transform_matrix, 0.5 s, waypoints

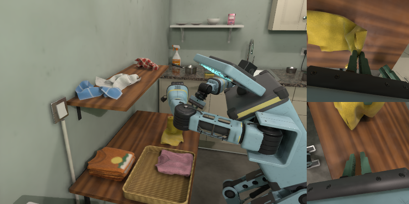R 420 -262 878, 42 48 -77, 91 -17 39, 14. L 489 -131 912, 1 -18 -98, -1 -98 18, 7. Base. Camera 321 1062 1491, 24 -90 -37, -97 -26 -1
right matrix: -0.056 0.907 0.417 0.420 0.858 -0.169 0.484 -0.262 0.510 0.385 -0.769 0.878; gripper: 0.014
left matrix: 1.000 -0.005 0.007 0.489 -0.004 -0.984 -0.178 -0.131 0.008 0.178 -0.984 0.912; gripper: 0.007
base: 0.000 0.000 0.000

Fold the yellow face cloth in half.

right matrix: -0.056 0.907 0.418 0.420 0.859 -0.169 0.484 -0.262 0.510 0.386 -0.769 0.878
left matrix: 1.000 -0.003 0.001 0.489 -0.003 -0.975 -0.224 -0.148 0.002 0.224 -0.975 0.910; gripper: 0.008
